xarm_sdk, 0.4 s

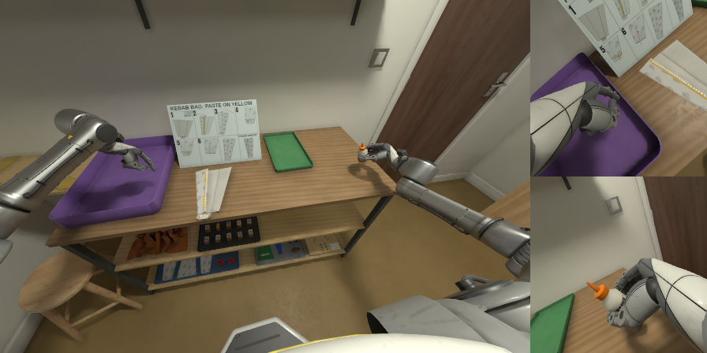R 661 -608 116, 67 55 -50, 69 -70 16, 35, tips 14 22 134, 25 70 135, 6 75 135, -11 77 131. L 713 326 138, -35 -1 -94, -91 22 34, 0, tips 27 -84 102, 31 -119 131, 5 -43 69, -10 -41 64. Base. Head -14 44. Camera 135 -21 603, 69 -17 -70, -24 -97 0
right.set_servo_cartesian([660.9, -607.5, 116.0, 162.1, -58.3, 59.9])
right.set_gripper_position(284)
right.move_thumb(13.8, 21.7, 134.1)
right.move_index(24.9, 70.4, 135.5)
right.move_middle(6.4, 74.7, 135.4)
right.move_ring(-10.7, 76.8, 131.3)
left.set_servo_cartesian([712.5, 326.2, 137.9, 159.9, -4.7, -101.6])
left.set_gripper_position(0)
left.move_thumb(27.1, -84.4, 101.9)
left.move_index(30.9, -118.8, 131.4)
left.move_middle(5.5, -43.2, 69.2)
left.move_ring(-10.3, -40.8, 63.6)
base.move(0.0, 0.0, 0.0)
head.move(-13.7, 44.1)

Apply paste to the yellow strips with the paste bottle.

right.set_servo_cartesian([669.2, -693.1, 100.5, 184.4, -72.8, 25.3])
right.set_gripper_position(162)
right.move_thumb(11.9, 34.9, 131.9)
right.move_index(23.7, 63.5, 133.5)
right.move_middle(6.3, 70.6, 134.2)
right.move_ring(-10.6, 75.3, 131.1)
left.set_servo_cartesian([712.5, 326.5, 137.8, 159.9, -4.7, -101.6])
left.move_thumb(27.0, -84.6, 102.6)
left.move_middle(5.7, -43.4, 68.7)
left.move_ring(-10.4, -40.4, 63.9)
base.move(-0.1, -0.1, 0.0)
